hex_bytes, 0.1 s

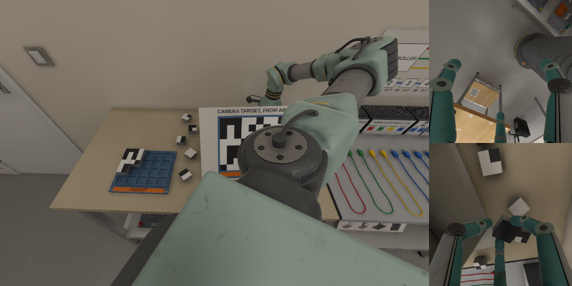R 233 575 599, 0 100 0, 70 0 71, 39, tips 0 -25 145, 27 13 146, -26 13 146. L -474 264 -256, 0 100 0, 48 0 88, 142, tips 0 82 147, 71 -41 147, -71 -41 147. Base. Head -62 50. Camera 671, 0 77 64, 100 0 0

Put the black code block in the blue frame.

8FB7177F67F37F5782D42800800800800800800800800800800800800800800800000800800800800800800800800800800800800800800
